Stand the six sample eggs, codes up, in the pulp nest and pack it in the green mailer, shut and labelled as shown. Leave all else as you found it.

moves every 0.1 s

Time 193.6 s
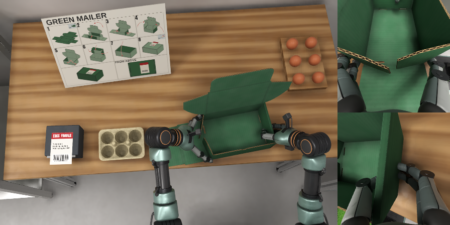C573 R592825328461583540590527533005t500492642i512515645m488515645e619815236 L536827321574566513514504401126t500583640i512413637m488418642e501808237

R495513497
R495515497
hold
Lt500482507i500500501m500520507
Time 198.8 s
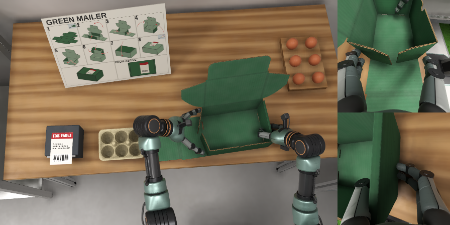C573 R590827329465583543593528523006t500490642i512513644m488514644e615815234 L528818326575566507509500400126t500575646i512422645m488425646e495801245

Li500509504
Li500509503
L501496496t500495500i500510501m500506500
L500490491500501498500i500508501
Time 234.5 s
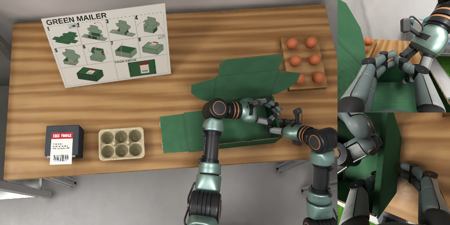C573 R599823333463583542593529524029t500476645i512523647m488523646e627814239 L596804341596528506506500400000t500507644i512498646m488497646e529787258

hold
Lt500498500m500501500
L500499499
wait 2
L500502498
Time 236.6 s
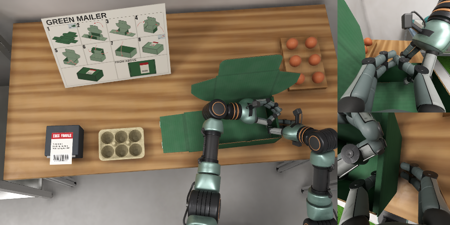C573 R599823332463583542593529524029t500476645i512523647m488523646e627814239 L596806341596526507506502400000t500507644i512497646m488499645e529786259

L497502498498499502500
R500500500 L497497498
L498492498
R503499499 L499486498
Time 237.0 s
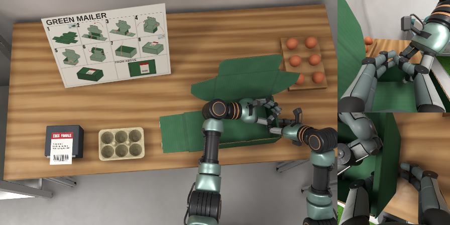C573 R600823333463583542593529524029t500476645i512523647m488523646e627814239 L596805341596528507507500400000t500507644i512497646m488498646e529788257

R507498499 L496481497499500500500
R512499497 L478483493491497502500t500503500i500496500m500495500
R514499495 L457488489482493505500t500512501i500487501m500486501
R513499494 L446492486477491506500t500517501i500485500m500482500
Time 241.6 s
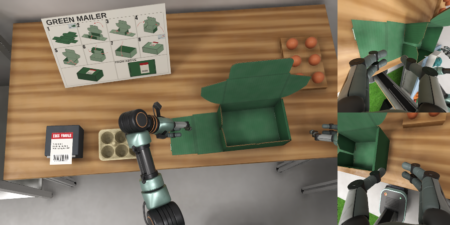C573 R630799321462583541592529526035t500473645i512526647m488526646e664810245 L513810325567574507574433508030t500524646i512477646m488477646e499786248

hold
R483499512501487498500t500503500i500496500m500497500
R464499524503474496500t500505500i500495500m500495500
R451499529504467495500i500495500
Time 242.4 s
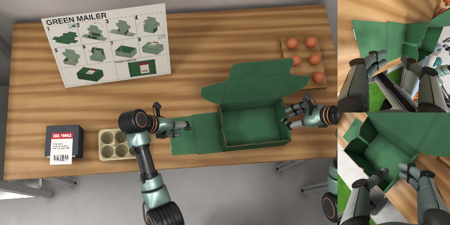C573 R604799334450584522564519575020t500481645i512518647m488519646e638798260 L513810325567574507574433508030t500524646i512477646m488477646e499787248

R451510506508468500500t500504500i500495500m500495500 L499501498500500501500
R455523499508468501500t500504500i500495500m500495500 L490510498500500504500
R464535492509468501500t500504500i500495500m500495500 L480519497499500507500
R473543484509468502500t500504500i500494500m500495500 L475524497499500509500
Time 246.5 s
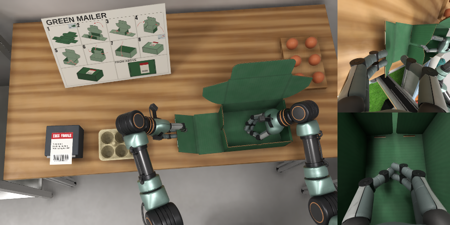C573 R577829330442581495490498599000t500493645i512502646m488500643e628797257 L510814325564576507576435508029t500524646i512479646m488478646e498786248

L520486502501501495500
L514493502m500502501
Rt500500499 L506498501t500503500i500495501m500496502
L491504500500500500500i500492502m500493502
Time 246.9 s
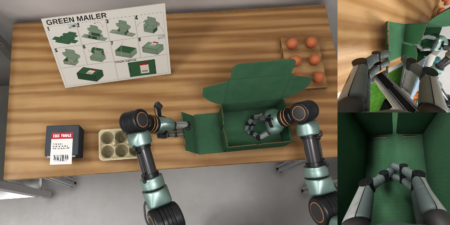C573 R577829330442581495490498599000t500493645i512502646m488501643e628797257 L515809325567574507573432507024t500525646i512484645m488484645e499786248

L478510498500500502500i500491502m500491502
L475519498499499505500t500505500i500489502m500487502
L481527498499500507500t500502500i500494501m500493501
L493530498499500508500t500508500i500490500m500490500
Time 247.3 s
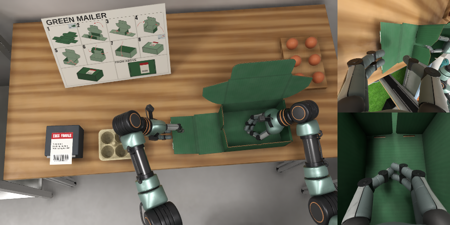C573 R577829330442581495490498599000t500492644i512502646m488500643e628797257 L505819325562578506578438508040t500529646i512472647m488472647e497785248

L501528499500500508500t500506500
Rm500504503 L504517500500500505500
Li500498500
hold
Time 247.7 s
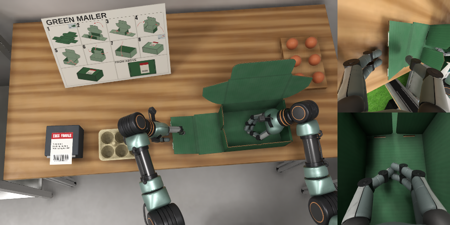C573 R577829330442581495489498599000t500492644i512502646m488500643e628797257 L506825325557582506581442508052t500535646i512466647m488466647e499788247

hold
hold
hold
L499500500
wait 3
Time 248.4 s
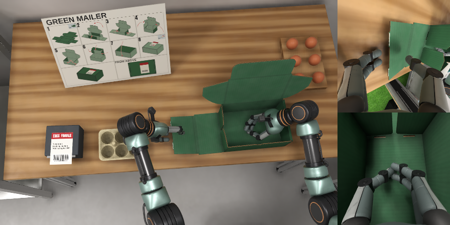C573 R577829330442581495489498599000t500492644i512502646m488500642e628797257 L506825325557582506581442508052t500535646i512466647m488466647e499788247

L520499502t500504500i500496500m500496500
L538497503500501499500
L540492503501501494500t500507500i500494500m500494500
L528486502501500487500t500503500i500497500m500497500
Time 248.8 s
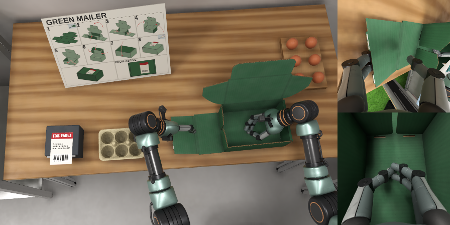C573 R577829330442581495489498599000t500493644i512502646m488500642e628797257 L517824326560580506580440507060t500539646i512462647m488462647e504791247

L520480502501500483500t500507500i500493500m500493500
L519475502502500481500t500504500i500496500m500496500
L519471500502500480500t500507500i500493500m500493500
L517470499502500480500i500495500m500495500
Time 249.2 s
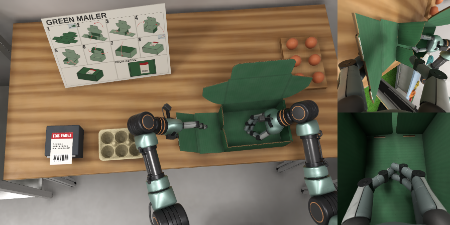C573 R577829330442581495489498599000t500493644i512502646m488500642e628797257 L524815327576564507564424506071t500544646i512456647m488456647e503790247

L517470499502500480500i500496500
L519472499502500480500
L523474499502500481500
L525475499502500481500i500501500m500501500
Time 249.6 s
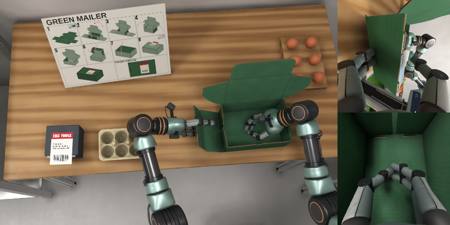C573 R577829330442581495489498599000t500493644i512502646m488500642e628797257 L533801326592538509538408503081t500548646i512451647m488451647e502791246

L527479499501500481500
L526485500501500483500i500502500m500502500
L526492500501500486500
L523500500501500490500t500497500i500504500m500504500
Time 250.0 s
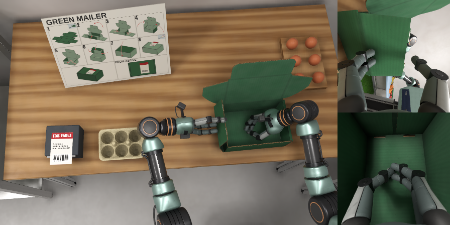C573 R577829330442581495489498599000t500493644i512502646m488500642e628797257 L544794326598515509515401501080t500548646i512452647m488452647e506795244

L515511499i500503500m500503500
L507519499t500489499i500508500m500508500
L502523499500500502500t500481498i500513499m500514499
L502521499500500504500t500478496i500516498m500516498
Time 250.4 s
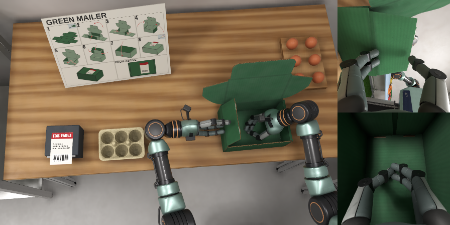C573 R577829330442581495489498599000t500493644i512502646m488501642e628797257 L547800326599511509511401501058t500538645i512463646m488464646e509797244

L503517498502500506500t500502501i500498501m500498501
L503510497505500508500t500509501i500494501
L505507496506499513500i500489502m500488502
L507506497505498518500t500502500i500494501
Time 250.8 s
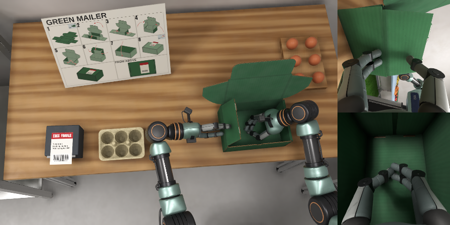C573 R577829330442581495489498599000t500493644i512502646m488500642e628797257 L548806325597523511523403496057t500538645i512464646m488464646e510800241

L508503497505498520500i500499500
L508504497505498521500t500500501m500499500
L508505497506497521500t500495500i500504500m500505500
L508506497505496521500t500489499i500508499m500510499
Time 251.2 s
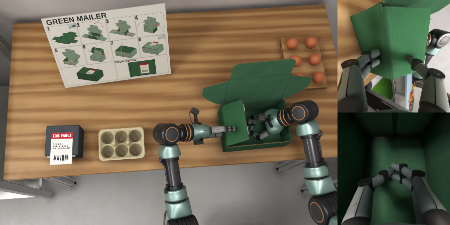C573 R577829330442581495489498599000t500493644i512502646m488500642e628797257 L551808324586549517551414490059t500538646i512463647m488461647e513803239

L508508497505496521500t500482496i500513498m500515498
L508509497505496522500t500483496i500513498m500513498
L507511498505496520500t500504501i500497501m500497501
L508512499505495519500t500508502i500495501m500496501
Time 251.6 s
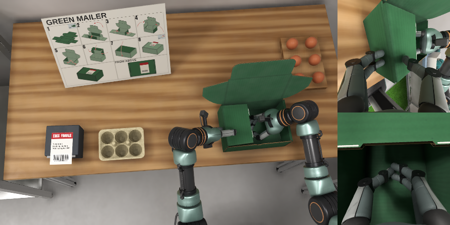C573 R577829330442581495489498599000t500493644i512502646m488501642e628797257 L553811323566570527574434488038t500527644i512472645m488472645e522806237

L508515499505494518500t500509503i500494502m500494502
L506514500505494518500t500502501i500499501m500499501
L503513499505494517500t500492499i500505499m500505499
L501511500506495515500i500506499
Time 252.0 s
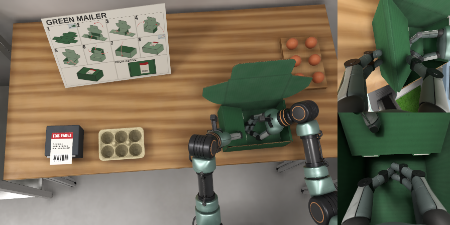C573 R577829330442581495489498599000t500493644i512502646m488501642e628797257 L555817323545581537589455491050t500534646i512468647m488468647e536810234

L500509500505496511500m500505499
L499508500505497508500t500494499i500504499m500504499
R500509496498500500500 L498506500t500495499i500505499m500505499
L497505500503499501500t500494499i500506499m500505499
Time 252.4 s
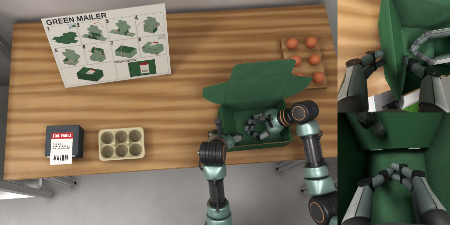C573 R577829330441581495489498599000t500493644i512502646m488501642e628797257 L554820323533583544594466492037t500527645i512473646m488473645e544812230

L497504500503500500500t500494499i500506500m500505500
L497503500t500493499i500505500m500505500
L496503500501500500500t500492498i500505499m500505499
L496502500t500491498i500506499m500506499
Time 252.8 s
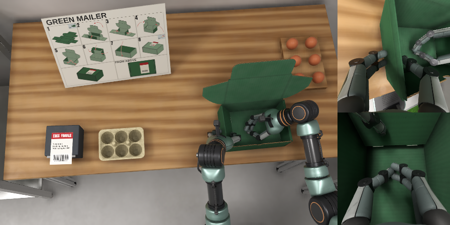C573 R577829330441581495489499599000t500493644i512502646m488501642e628797257 L553821323533582547594467491028t500524644i512479645m488479645e543813228

L496501500t500490498i500506499m500506499
L496501501500501499500t500489497m500505499
L496500501500502497500t500487496i500505499m500506499
L496499500501502496500t500486496i500505499m500506499
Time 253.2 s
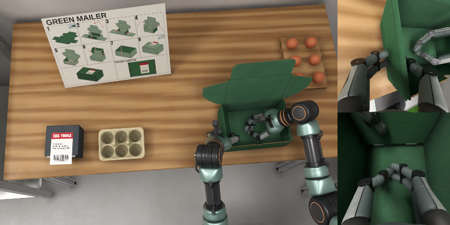C573 R577829330441581495489498599000t500493644i512502646m488501643e628797257 L553822323535581546593466490024t500523645i512482645m488482645e540813228

L497499500t500485496i500506499m500506499
Lt500484495i500506499m500507499
Lt500483494i500508498m500508498
Lt500481493i500509498m500510497
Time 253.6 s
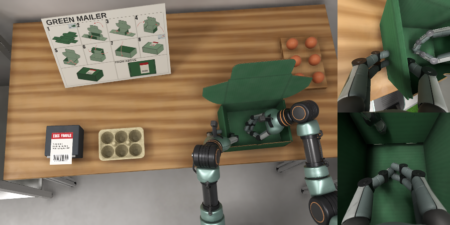C573 R577829330441581495489499599000t500493644i512502646m488501642e628797257 L552822323538580547592463489022t500521645i512483645m488483645e538814227

Li500509497m500510496
Lt500480492i500510497m500511496
Lm500511496
Lt500480491i500510496m500512496
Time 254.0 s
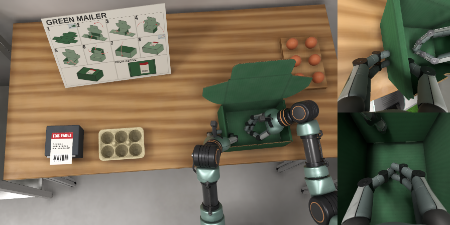C573 R577829330441581495489499599000t500493644i512502646m488501642e628797257 L552822323538580547592463489018t500519645i512484645m488484645e538814227

Lt500479491i500512496m500513496
hold
L499501501500499500500t500478490i500513496m500514495
L499504501500499502500t500477489m500515494
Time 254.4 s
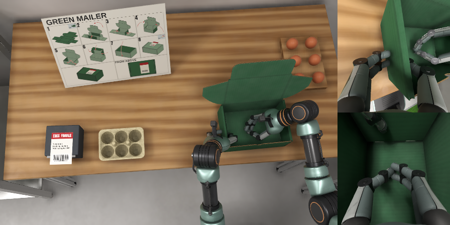C573 R577829330441581495489499599000t500493644i512502646m488501642e628797257 L552822323537580547592464489016t500518645i512485645m488486645e539814227

L500507500499498503500t500476489i500514495m500516494
R500509497 L501509501
L501509501499499501500
L501509500
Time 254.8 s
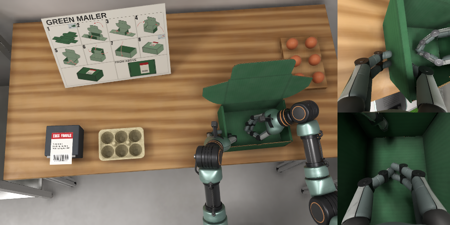C573 R577829330441581495489498599000t500493644i512502646m488501643e628797257 L551823323533581548594468491006t500512643i512489644m488489643e541813227

hold
Rt500501500
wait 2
R502498496498501503500 L501506500
R502485495498501507500 L501504500
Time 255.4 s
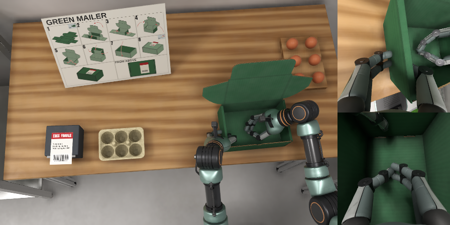C573 R578828330441580494490499599000t500493644i512502646m488502644e629797257 L551823323533581548594468491006t500512643i512490644m488490643e541814226

R497468499498501513500m500501502
R490456503498500518500t500501500 L501504500
R485460505498500519500m500499500
R482471504498500517500 Lt500483491i500510497m500513494
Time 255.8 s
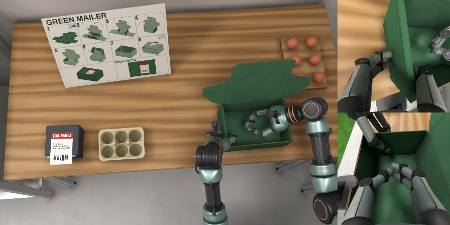C573 R574814330425565493490500600000t500493644i512502646m488504646e632796259 L551823323533582548594468491006t500512643i512490644m488490643e541814227

R481475504498500517500 L501504500
R480477504498500516500t500502500
R476484503498499516500
R470489502498498516500
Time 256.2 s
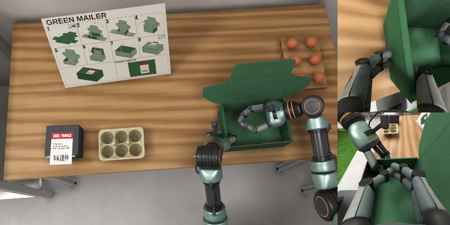C573 R565804332412546491490500599000t500494645i512502646m488504646e632794261 L551823323532582548594468491006t500512643i512490644m488490643e541814227

R468493501498498516500
R470494502499498515500
R481499501499499510500
R493505500
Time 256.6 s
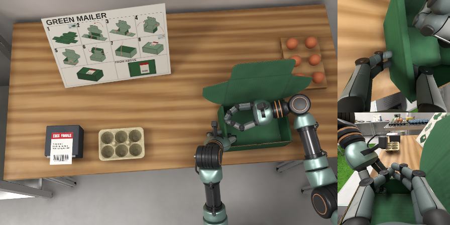C573 R553802332405528487487500599000t500494645i512502646m488504646e629790263 L551823323533582548594468491006t500512643i512490644m488490643e541814227

R500505499
hold
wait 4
R501500500
hold
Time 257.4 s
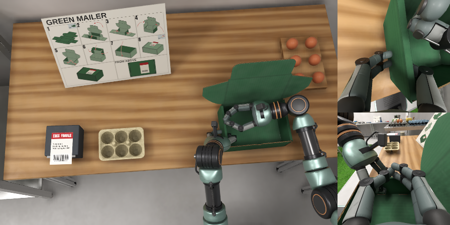C573 R553804332405528487487500599000t500494645i512502646m488504646e629791263 L551823323533582548594468491006t500512643i512490644m488490643e541814227

R500500500
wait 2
R500503500
R499506500
R499508500
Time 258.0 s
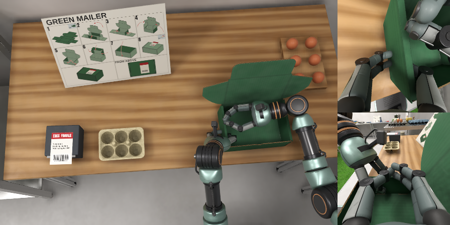C573 R553805333405528487487500599000t500494645i512502646m488504646e629790263 L551823323533582548594468491006t500512643i512490644m488490643e541814227

R500509500 Li500509498m500514494
R501511500m500499500
R501514499
R500515499
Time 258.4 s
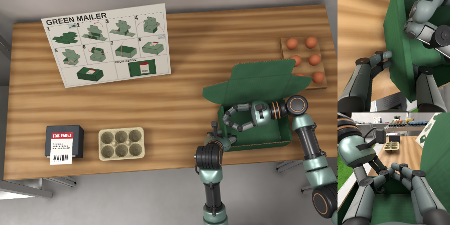C573 R553805333404526488487499599000t500494645i512502646m488502645e629790264 L551823323532582548594468491006t500512643i512490644m488490643e541813227

R500517499
hold
hold
hold
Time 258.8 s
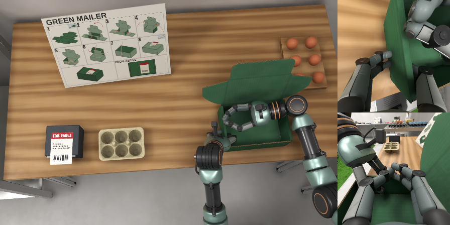C573 R552805333404526488487498599000t500494645i512502646m488502644e629789264 L551823323532582548594468491006t500512643i512490644m488490643e541814227

hold
hold
hold
hold
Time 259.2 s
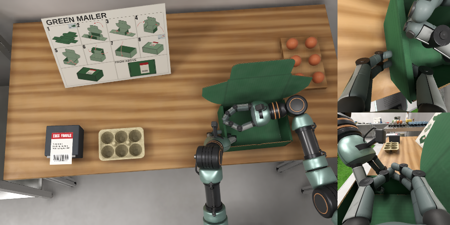C573 R552806333404526488487498599000t500494645i512502646m488501644e629789264 L551823323532582548594468491006t500512643i512490644m488490643e541814227

hold
hold
hold
hold
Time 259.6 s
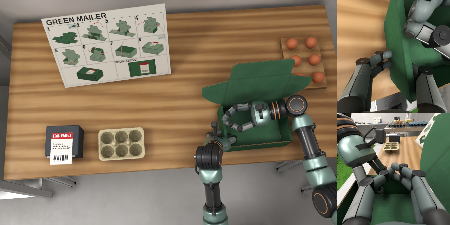C573 R552806333404526488487498599000t500494645i512502646m488501644e629789264 L551823323532582548594468491006t500512643i512490644m488490643e541814227

hold
hold
hold
Lt500490496i500505498m500508497
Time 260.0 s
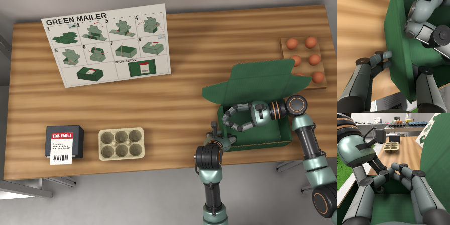C573 R552806333404526488487498599000t500494645i512502646m488501644e629789264 L551823323532582548594468491006t500512643i512490644m488490643e541814227

Lt500499500i500501500m500501500
Lt500501500i500499500m500499500
Rt500501499m500502501 Lt500502499i500497500m500497500
Lt500503499i500496500m500496500
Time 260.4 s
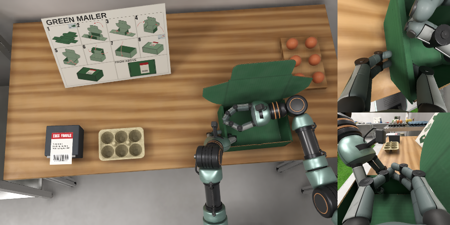C573 R553806333404526488487499599000t500493645i512502646m488501644e629789264 L551824323532582547594468491010t500515644i512488644m488489643e541814227

Lt500507500i500491501m500492501
Lt500508502i500489502m500489503
Rm500502502 Lt500507502
hold
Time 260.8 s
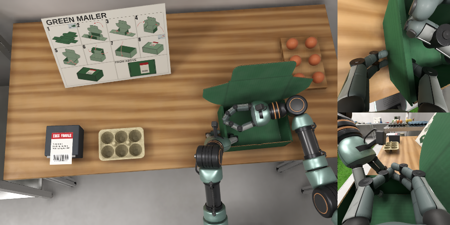C573 R553806333404526488487499599000t500493645i512502646m488501644e629790264 L552824323533582547594467491027t500522645i512478646m488479645e541814227

Lm500498501
L499498500t500501500
L498495500501500501500t500501500
L498495500
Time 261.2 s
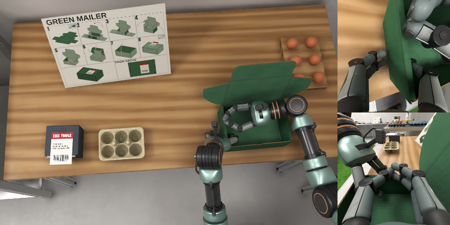C573 R553806333404526488487499599000t500493645i512502646m488501644e629790264 L551823323533582548594468491031t500524645i512476646m488477646e541814227

L499497500
Lm500499500
hold
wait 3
L499501501
